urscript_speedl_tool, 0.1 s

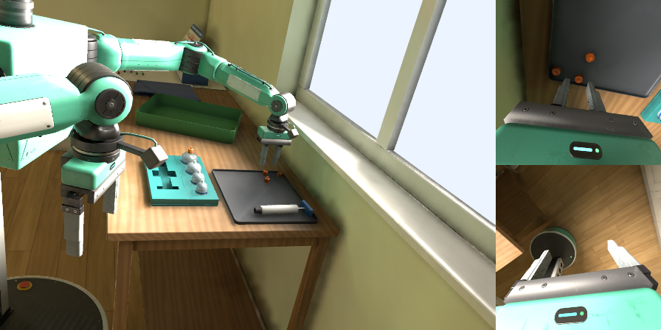R -168 391 555, 0 100 0, -11 0 -99, 110. L 177 576 1336, -1 100 1, -94 -1 -33, 33. Base. Camera 633, 7 41 91, 98 -18 0

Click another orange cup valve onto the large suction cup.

speedl(in_tool([0.000, 0.000, 0.000, 0.00, 0.00, 0.00]), a=5) # right
rq_move(0) # right
speedl(in_tool([0.002, 0.001, 0.003, 0.00, 0.00, 0.00]), a=5) # left
rq_move(179) # left
set_base([0.000, 0.000, 0.00])
